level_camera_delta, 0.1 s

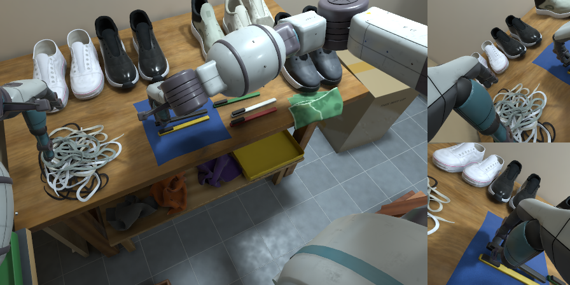R -145 679 543, -8 100 2, -43 -5 90, 6, tips 22 44 153, 30 71 154, 6 70 154. L -361 532 396, -1 100 -1, 20 -1 -98, 119, tips 22 14 152, 30 -130 154, 6 -130 154. Base. Camera 1495, 1 83 56, 100 -1 0

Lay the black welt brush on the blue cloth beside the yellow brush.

R501509499500499500494t501514496i500492497m500494497 L500500500
